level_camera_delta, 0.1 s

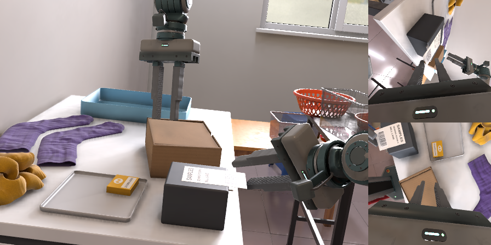R -19 245 999, 2 97 -24, -90 12 42, 33. L 139 283 772, -52 40 75, -57 -82 5, 36. Camera 374, 2 25 97, 100 -9 0

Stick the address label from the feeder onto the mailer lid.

R501500500500500500492 L495500500500500500499
